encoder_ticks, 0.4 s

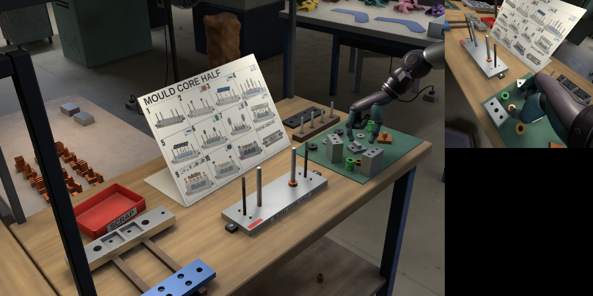R joints 62 93 62 96 -54 31 -28, 503 12 82, -24 28 -93, 76 65 0, 21, tips 15 21 124, 15 72 126, 6 44 74, -10 40 66, -22 39 59. Torso joints 879. Base. Camera -263 855 702, 76 -41 -50, -50 -87 -6
2757,3102,2749,3135,1434,2406,1729,21,15,21,124,15,72,126,6,44,74,-10,40,66,-22,39,59,879,0,0,2048

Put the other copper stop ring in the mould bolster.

2752,3119,2739,3121,1429,2400,1717,21,14,22,125,15,72,126,6,44,74,-10,41,66,-21,39,59,879,0,0,2048
